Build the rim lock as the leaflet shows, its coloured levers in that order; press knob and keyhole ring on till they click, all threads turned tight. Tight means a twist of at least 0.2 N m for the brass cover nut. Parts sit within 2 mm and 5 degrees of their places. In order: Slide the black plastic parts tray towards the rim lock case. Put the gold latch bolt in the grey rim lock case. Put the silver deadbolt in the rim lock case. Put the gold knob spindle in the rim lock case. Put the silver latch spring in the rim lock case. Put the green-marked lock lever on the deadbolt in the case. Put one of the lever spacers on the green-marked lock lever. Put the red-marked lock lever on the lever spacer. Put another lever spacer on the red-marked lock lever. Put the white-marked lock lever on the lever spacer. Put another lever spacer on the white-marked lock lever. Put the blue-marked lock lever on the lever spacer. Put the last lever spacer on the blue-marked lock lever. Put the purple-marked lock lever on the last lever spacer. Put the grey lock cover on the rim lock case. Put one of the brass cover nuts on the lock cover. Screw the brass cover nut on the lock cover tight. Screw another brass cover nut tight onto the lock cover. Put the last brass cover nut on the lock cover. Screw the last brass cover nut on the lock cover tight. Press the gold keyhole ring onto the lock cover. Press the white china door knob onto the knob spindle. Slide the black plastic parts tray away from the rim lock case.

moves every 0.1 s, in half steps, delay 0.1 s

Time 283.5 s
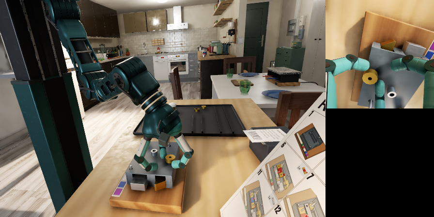C519 R497575349500600499410500543040t500472636i525514637m475514636e441530407

R527500498
R533498501t500500501m502499500
R534500499m504498499
R530500509m505497499
R520500525m506497498
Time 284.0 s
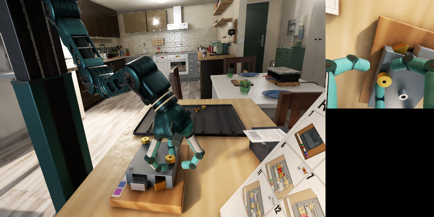C519 R504575349500600499410500543041t500472637i525514637m474515637e445527407

R502500530m503498499
R486498526m500500499
R484500529m499501500
R486500529i497498499
R478502520
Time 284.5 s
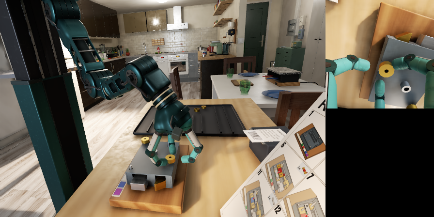C519 R502575356500600499410501544041t500472637i527516637m476514636e443532412

R469502506i496497498
R473500488i498499499
R484500476
R484500471t500501499i501500500
R483502472
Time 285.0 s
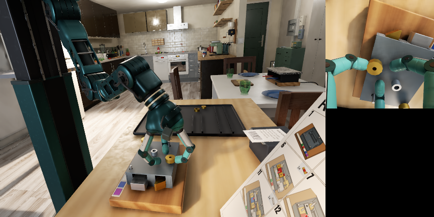C519 R497575354500600499410501543041t500469638i524514636m476514636e440533411

R494502469t500503498
R511500469t500504498
R522498483t500501499
R528500500500500500500
R533498501t500499501
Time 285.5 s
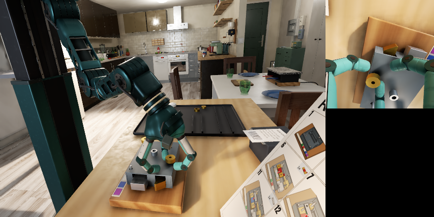C519 R499575349500600500410500543042t500472636i524514636m473516637e442529407

R535500498
R530500509m504497499
R520500525m505497499
R502500530
R486498526m500500499
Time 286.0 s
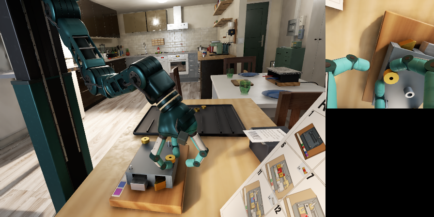C519 R505575352500600499410500543040t500471637i525515636m477514636e445529409

R484500529m499501500
R486500529
R478502520i496498499
R469502506
R472500489
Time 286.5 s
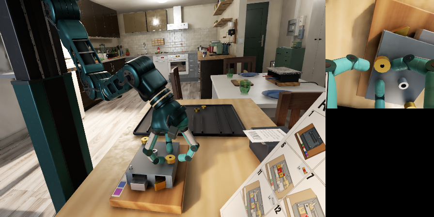C519 R499575357500600499410500543040t500472637i525514636m476514636e440534413

R484500476
R484500471i501500500
R483502472t500503498
R494500469
R511500469t500504498
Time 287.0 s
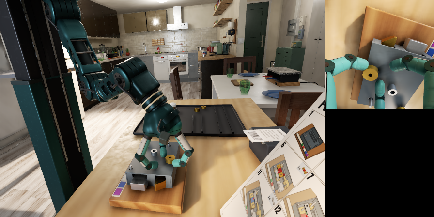C519 R496575350500600500410500543040t500471636i525514636m476514636e440532409

R525498483
R528500500t500500501
R533498501
R531500497m504498499
R521500493m505497499
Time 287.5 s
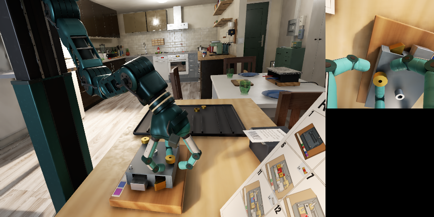C519 R502575349500600500410500543042t500472637i525514636m472516638e444527406

Rm506497498
hold
Rm506497498
R500500500m506497497
R507500513
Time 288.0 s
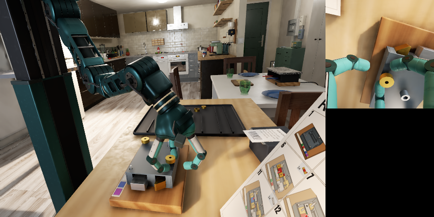C519 R504575349500600500410500543041t500472637i525514636m474515637e445527406

R513500527m506497497
R502500530m503499499
R488500527m498501501
R485500527
R486500529i497498499m497502501
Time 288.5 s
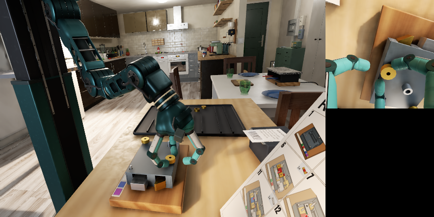C519 R503575354500600499410500544040t500472637i527516637m477513636e443531411

R478500520m498501501
R469500506i496497499
R473500488
R484502476i499500500
R484502471t500501499i501500500
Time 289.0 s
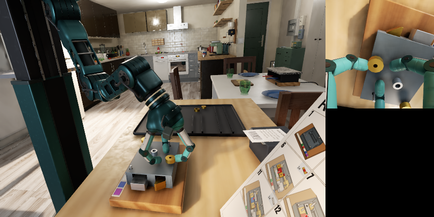C519 R498575355500600499410501543040t500470638i523514636m476514636e440534412

R483502472
R494502469
R511500469t500503498
R522498483
R528500500t500501500
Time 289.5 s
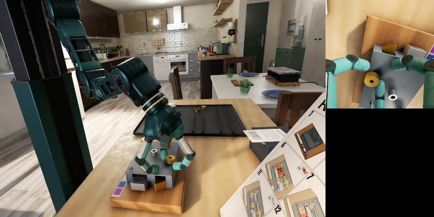C519 R498576348499600500410499543041t500472636i524514636m474515637e442529407

R533498501t500500501
R534500499m504498499
R530500509m505497498
R520500525
R502500530m502499499
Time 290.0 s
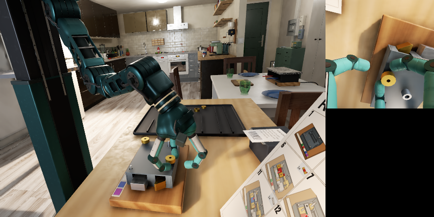C519 R505576351500600500410500543039t500472637i524514636m476514636e445528408

R486498526
R484500529m499501501
R486502529
R478502520i496498499
R469500506i496498498
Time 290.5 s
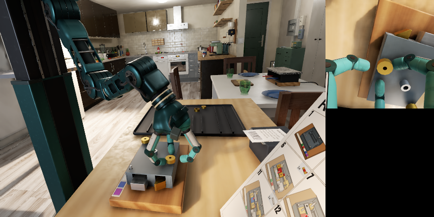C519 R501575357500600499410500543040t500472637i526515637m476514637e442533412

R472500489
R484500476i500500499
R484502471t500501499i501500500
R483502472
R494502469
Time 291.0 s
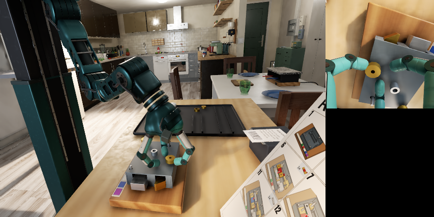C519 R496576352500600499410500543041t500469637i524514636m476514637e440533410

R511500469t500504499i500500501
R524498484
R528500500t500500499
R533498501t500499500m502499499
R532500498
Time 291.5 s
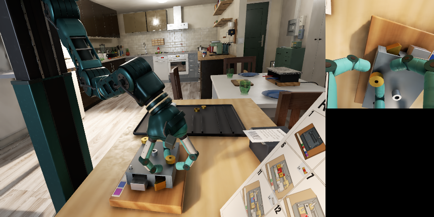C519 R501575349500600500410500543042t500472636i524514637m472516638e443528407

R530500509m505497498
R520500525m505497498
R502500530
R486498526m499500500
R484500529
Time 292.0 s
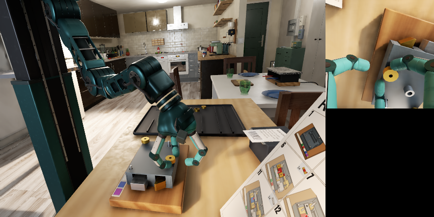C519 R504575353500600499410500543041t500472636i527515638m477513636e444530410

R486502529
R478502520i497498498
R469500506i496498497
R473500488i498499499
R484500476
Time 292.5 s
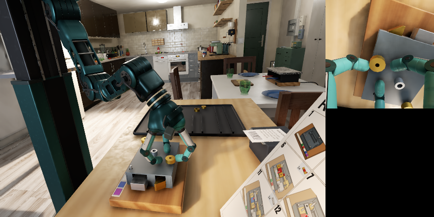C519 R498575356500600499410501543040t500471637i524514636m476514636e440534413

R484502471i500500501
R483502472
R494500469t500503499
R511500469t500504499
R524500484
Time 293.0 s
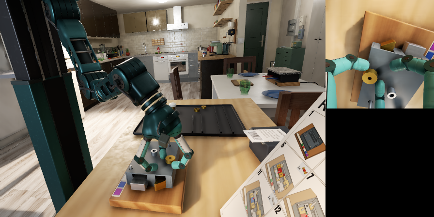C519 R497576349500600500410500543039t500472636i524514637m476514636e441530407

R528500500t500500499
R533498501t500499500
R534500499m504498499
R530500509
R520500525m505497499
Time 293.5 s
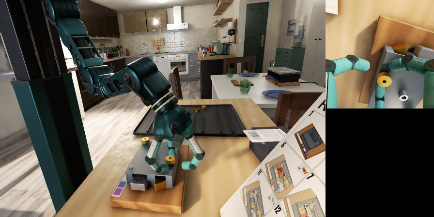C519 R504576349500600500410500543040t500472636i524514637m474515637e445527407

R502500530m502499500
R486498526
R484500529m499501500
R485502530
R478502520i497498498
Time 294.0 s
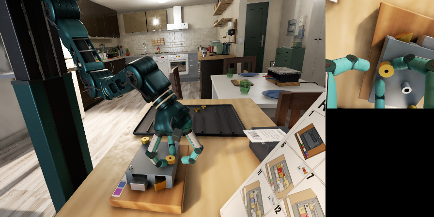C519 R502576356500600499410500543042t500472636i527516638m476514636e443532412

R469500506i496498498
R473500488i498499499
R484502476i499500500
R484502471i501500500
R483502472
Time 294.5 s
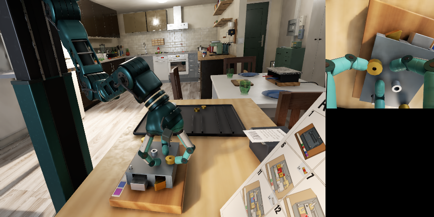C519 R497576354500600499410500543041t500469637i524514636m475514636e440533411

R494500469t500503499
R511500469t500504499
R524500484
R528500500t500501500
R533498501t500499500
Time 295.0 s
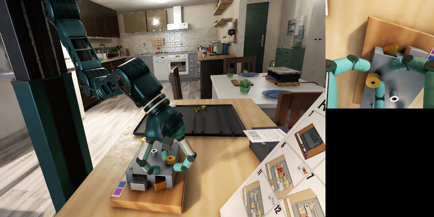C519 R498576349499600500410499543041t500473636i524514636m473516637e442529407

R535500498m503498499
R527500495m505497499
Rm506497498
R500500497
Rm505497499
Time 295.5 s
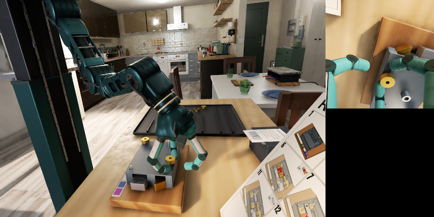C519 R504576349500600500410500543041t500472636i525514636m474515637e445527406

R497500500
R506500514
R510500527
R502502530m502499499
R488500524m498501500
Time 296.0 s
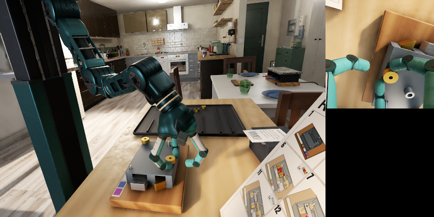C519 R505576352500600499410500544038t500472636i525515636m478513636e445529409

R485502527
R485502530
R476500522i496498499
R469500506i496498499
R474500489
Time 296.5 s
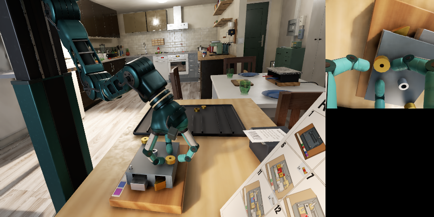C519 R498576357500600499410500543039t500471636i524514636m476514636e440534413

R484502476i499500500
R484500471i501500500
R483500472
R503502486t500504499
R527500498500494500500
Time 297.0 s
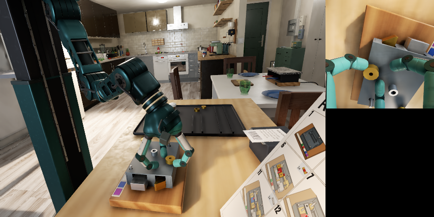C519 R497576352500600500410500543040t500470637i524514636m476514636e440532410

R527500504500462500500t500503499
R513500501500428500500t500501500
R501500499500410500500t500499500
R499498499500406500500
R499498499501404499500
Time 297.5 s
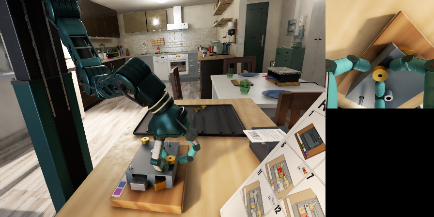C519 R500576352500600499401499483038t500472636i525514636m477513636e443525402

R497502500503408500500m498501501
R499502501501422501500
R501498499500440500500
R501500499500448500500
R500500500500456500500
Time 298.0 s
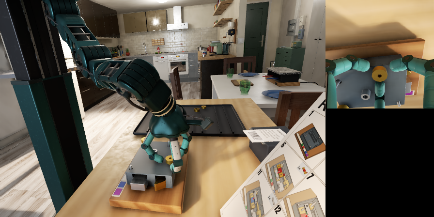C519 R500576352500600500433499426039t500472636i524514636m476514636e450507392

R499498501500476500500
hold
hold
R500500500t500505500i496498500m504498500
hold
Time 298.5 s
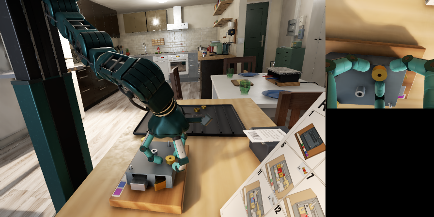C519 R500576352500600500441500419038t500473636i524514636m476514637e452502390

Rt500505500i496498500m504497500
Rt500503500i496498500m504497500
Rt500503500i496498500m504497500
Rt500503500i496498500m504497500
Rt500503500i496498500m505497500
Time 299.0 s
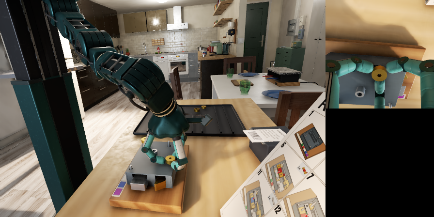C519 R500576352500600500441499419024t500479636i518510636m482510637e452502390

Rt500504500i496498500m500500499
Rt500501499i498499499m503498498
Rt500508494i488493491m513492490
Rt500513490i482490485m520488484
Rt500514490i481489484m520488483
R501498501500508500500i482490485
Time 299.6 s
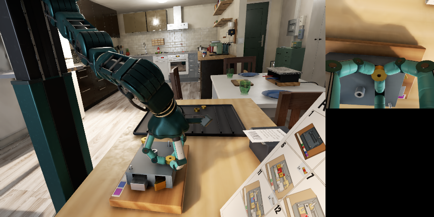C519 R500576352500600500441500419018t500482635i514508635m485509635e452502390

R501498501500526500500t500512492i484491488m518490487
R501498501500542500500t500514490i482490485m520488484
R501498501500550500500t500516489i480488482m522487481
R501498501500552500500t500517487i478487480m524486478
R501498501499572499500
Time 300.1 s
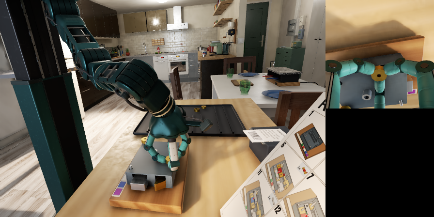C519 R500576352499600500417500444017t500482635i514508635m485509635e447516396

R501498501499596499500
R501498501499610499500
R503498500499612499500
R504496499499578499500
R503496497499534499500m522487480
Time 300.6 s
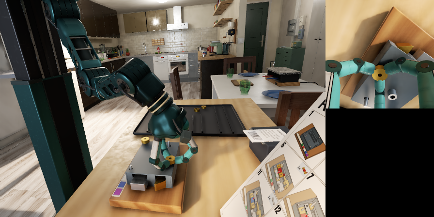C519 R500576353500600500403500525017t500483634i516509635m486508635e442530407

hold
hold
R499498499499540501500
R499498499499574501500t500515488i476486478
R499498499500558500500
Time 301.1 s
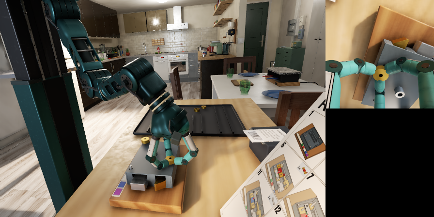C519 R500576352499600499414500551017t500484634i514508635m484509635e442531410

hold
R503498503500506500500
Rt500515489i479488480m526485478
hold
Rt500511492i483490486m521488485
Rt500504498i493496496m508495496
Rt500499500i499500500m501500500
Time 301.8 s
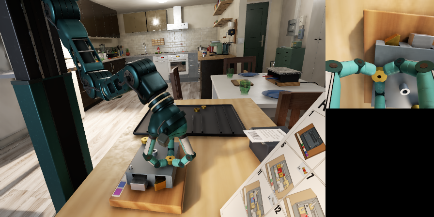C519 R500576352500600500419500559018t500484634i514508635m483510636e443532411

Rt500499500i500500499m500500499
Rt500498499i501500499m500500499
Rt500498499i501500498m499500499
Rt500494500i505503499m497502500
R500500503500500500500t500495502i505503500m496502500
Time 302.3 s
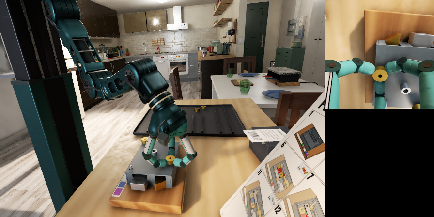C519 R500576352500600500420500560026t500479634i518510635m480511636e443532411

Rt500496502i506503501
Ri503502501m499501500
R499498501t500499501i501500501
R499488501
R500472500t500499500
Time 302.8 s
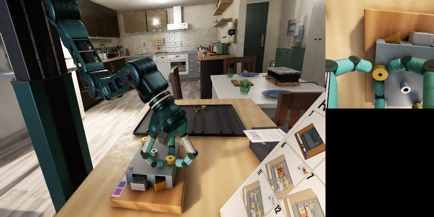C519 R500574352500600500420500560034t500475637i522513636m478513636e443532411

R501450499
R500440500
R500458500
hold
hold
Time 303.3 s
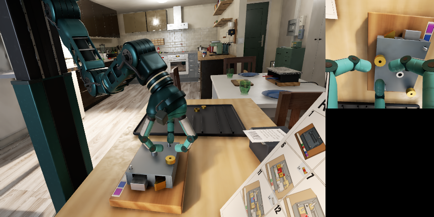C519 R500565352500600499420501560034t500475636i522513636m478513636e444530409

hold
R516500527500488503500t500499500i501501500m499500500
R533500555501474504500
R551502583502468507500
R560502599502466507500
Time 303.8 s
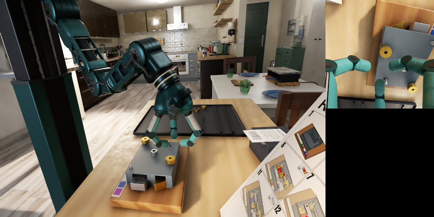C519 R506565362497600500412498547036t500474636i523513636m477513636e447530413

R563506611503468506500
R561508612504470504500
R559508615504472504500
R557508616504472504500
R556510618504472504500
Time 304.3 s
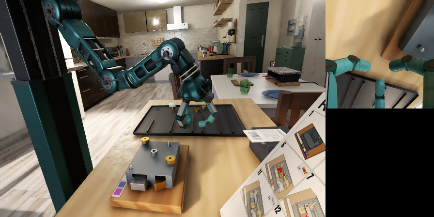C519 R522567392492600501402492521036t500474636i523513636m477513636e455531425

R554512619503472503500
R550512621503474500500
R547510621503474500500
R545510621503474500500
R543512622504474499500
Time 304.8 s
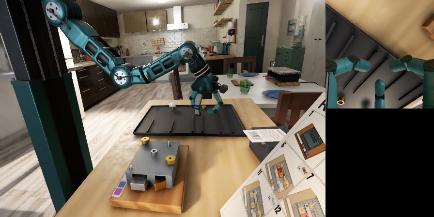C519 R536570425490600500401490496036t500474636i523513636m477513636e462529439

R539512624503474497500
R536512624501474496500
R533512624501474496500
R530514627503474494500
R526516625503474494500
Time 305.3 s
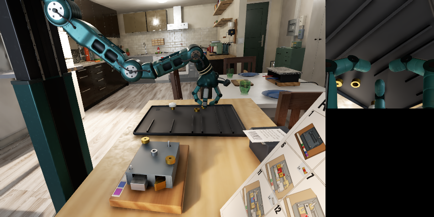C519 R545573458493600500404493472036t500474636i523513636m477513636e468526453

R523516623503474494500
R519518613501476493500
R513520599503478491500
R506522578501482493500
R502522555501488493500
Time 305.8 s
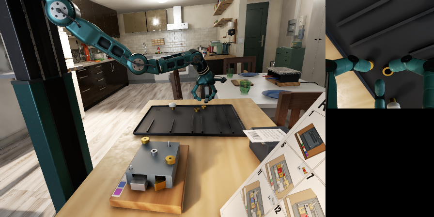C519 R550578486498600500412498452036t500474636i523513636m477513636e471521465

R500514528501494496500
R499506510
hold
hold
R501518499
R500536497
